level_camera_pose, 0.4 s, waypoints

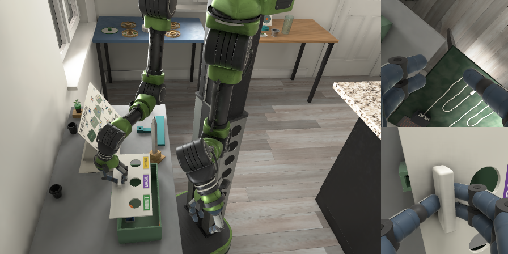R -230 941 777, 31 95 4, 94 -31 13, 8, tips 0 -12 143, 12 14 146, -12 13 146. L 90 762 483, 0 100 1, 67 0 -74, 38, tips 0 29 145, 12 -27 146, -12 -27 146. Base. Camera 1916, 4 64 77, 100 -6 0
R442735444531595504594469513008t500500500i500500500m500500500 L523690371500600501567500426038t500500500i500500500m500500500 B500500500

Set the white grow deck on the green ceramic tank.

R449746445533594504593467513000t500523488i500479489m500474486
